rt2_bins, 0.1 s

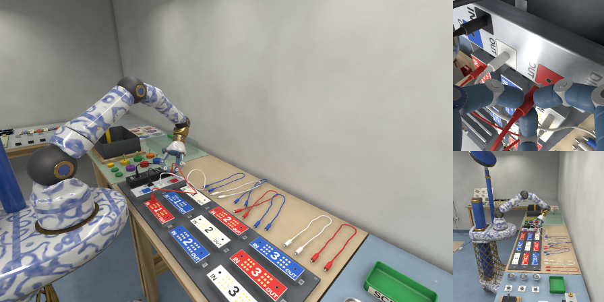R 456 94 73, -51 -41 -75, 85 -39 -37, 11, tips 0 -13 132, 12 7 131, -12 7 132. Base. Camera 53 -718 538, 62 69 -37, 75 -66 1

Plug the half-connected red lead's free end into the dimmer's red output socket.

0 128 127 125 125 125 130 255 128 128 128 128 128 128 128 128 128 128 128 128
